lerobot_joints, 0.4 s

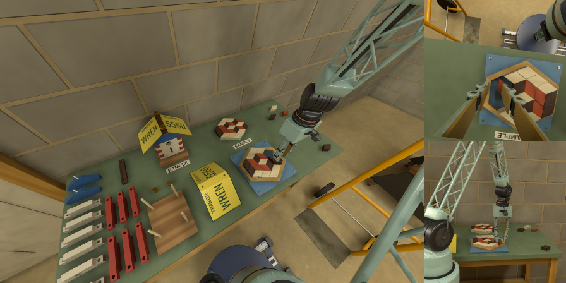R joints -17 30 128 1 23 -44, 586 169 62, 0 0 -100, -87 50 0, 40. Torso joints 47. Base. Camera 45 251 671, 54 34 -77, 53 -85 0
{"j1.pos": -16.7, "j2.pos": 29.6, "j3.pos": 127.9, "j4.pos": 0.8, "j5.pos": 22.7, "j6.pos": -44.1, "grip.pos": 23, "t1.pos": 46.7, "forward.pos": 0.0, "left.pos": 0.0, "turn_left.pos": 0.0}

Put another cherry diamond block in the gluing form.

{"j1.pos": -17.2, "j2.pos": 29.0, "j3.pos": 130.1, "j4.pos": 0.2, "j5.pos": 20.7, "j6.pos": -43.1, "grip.pos": 23, "t1.pos": 46.5, "forward.pos": 0.0, "left.pos": 0.1, "turn_left.pos": 0.0}
